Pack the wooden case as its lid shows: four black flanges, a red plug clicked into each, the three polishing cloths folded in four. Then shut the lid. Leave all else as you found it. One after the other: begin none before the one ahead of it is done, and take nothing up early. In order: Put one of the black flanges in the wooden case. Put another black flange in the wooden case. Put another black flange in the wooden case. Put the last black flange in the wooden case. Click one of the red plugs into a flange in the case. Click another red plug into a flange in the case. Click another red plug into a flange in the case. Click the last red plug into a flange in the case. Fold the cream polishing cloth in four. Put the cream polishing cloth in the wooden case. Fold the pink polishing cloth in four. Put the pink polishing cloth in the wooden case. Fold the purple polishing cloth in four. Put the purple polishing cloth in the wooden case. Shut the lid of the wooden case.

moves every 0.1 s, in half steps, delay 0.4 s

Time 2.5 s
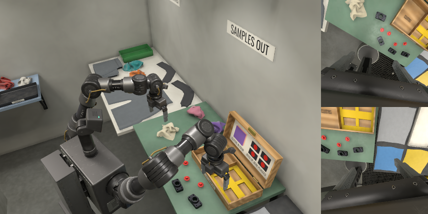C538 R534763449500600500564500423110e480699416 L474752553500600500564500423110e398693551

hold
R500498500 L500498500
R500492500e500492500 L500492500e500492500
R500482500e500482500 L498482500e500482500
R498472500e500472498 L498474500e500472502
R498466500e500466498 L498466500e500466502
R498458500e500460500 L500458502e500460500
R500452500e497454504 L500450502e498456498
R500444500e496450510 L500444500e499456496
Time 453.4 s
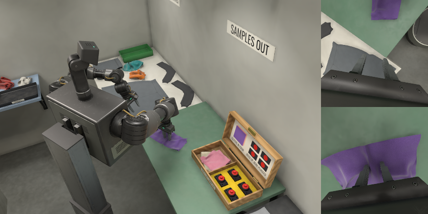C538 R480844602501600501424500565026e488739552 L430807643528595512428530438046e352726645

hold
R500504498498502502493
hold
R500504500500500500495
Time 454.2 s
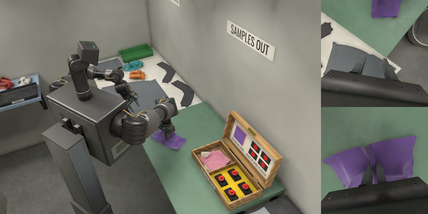C538 R480844602500600500424500565010e487739553 L430807643528595513428530438046e352726645

hold
hold
hold
R500500500
R500494500
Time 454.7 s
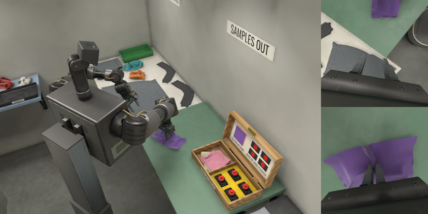C538 R480844602501600500424500565008e487739553 L430807643528595513428530438046e352726645

R500484500
R500474500
R500462498
R500454498500500502500
R502448498
R502446498500500500500
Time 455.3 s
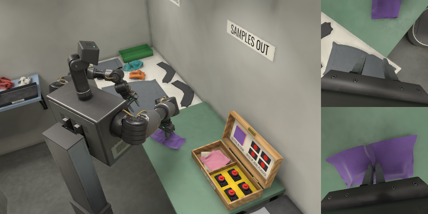C538 R480841602501600500424500565008e490737552 L430807643528595512428530438046e352726645

R505442497507500495500
R505438495514500490500
R507432493516500487500
R508432491516500487500
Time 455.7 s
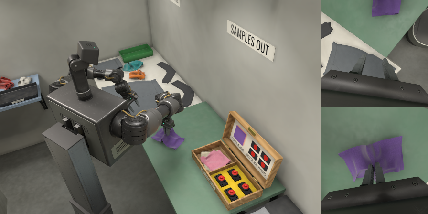C538 R480831602500600500424500565008e497730552 L430807643528595512428530438046e352726645

R510438488514496486500
R513446482512490486500
R517456472509484483500
R520464463505480483500
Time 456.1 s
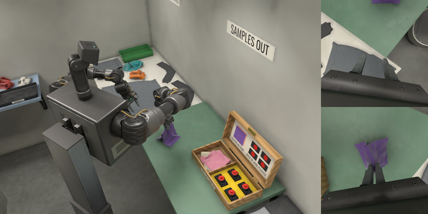C538 R482817601509599511424499565008e507721548 L430807643528595512428530438046e352726645

R521468459503476482500
R523470457503476482500e518464489
R521474457503476482500e515456492
R523474457501476482500e511450496
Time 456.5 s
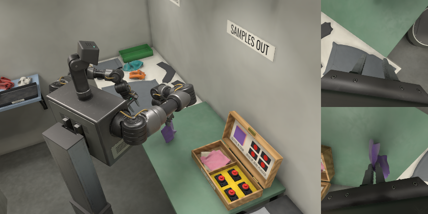C538 R485807596518596520418504557008e513714545 L430807643528595512428530438046e352726645

R524478453499476482500e509458495
R525480449495476483500
R525486445490476486500
R530488444488476486500
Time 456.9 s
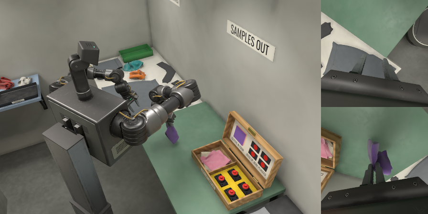C538 R490802587526593526410514542008e516706543 L430807643528595512428530438046e352726645

R530492444488476486500e512480490
R530494444488476486500e503466496
R528492442486476488500e503462494
R528492444486476488500
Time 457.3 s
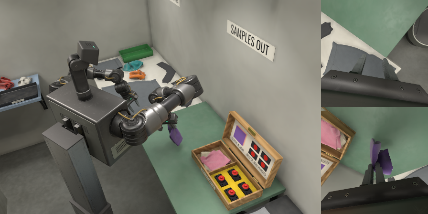C538 R495798576532591526407526525008e520701540 L430807643528595512428530438046e352726645

R530492442486476486500
R530494442488476486500
R528494440488478488500
R531496438488480490500
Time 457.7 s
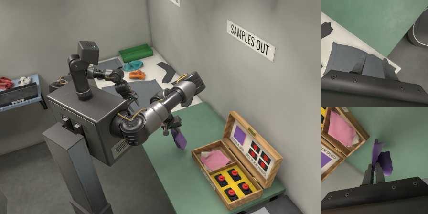C538 R501797564536590524407536506008e521695539 L430807643528595512428530438046e352726645

R531496438487482492500
R531498436487486494500
R531498436487486494500
R528498440487488494500
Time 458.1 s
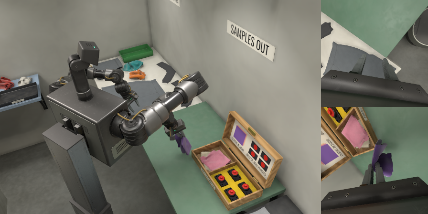C538 R507796552540589523411544488008e524694535 L430807643528595512428530438046e352726645

R525498449489488494500
R519500461492492497500e513500482
R513500472494494497500
R507500483
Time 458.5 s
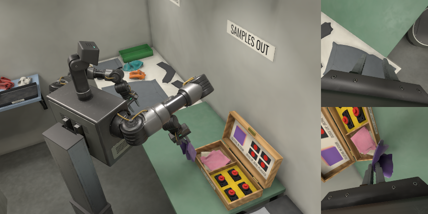C538 R514795538542589519416546473008e530694528 L430807643528595512428530438046e352726645

R503500492498498500500
hold
hold
hold
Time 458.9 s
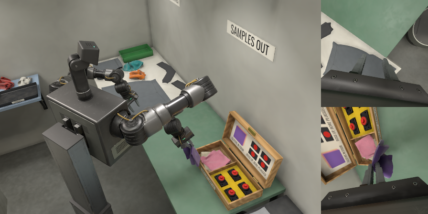C538 R516795533543588518417547468008e532694525 L430807643528595512428530438046e352726645

hold
hold
hold
hold
R502502500
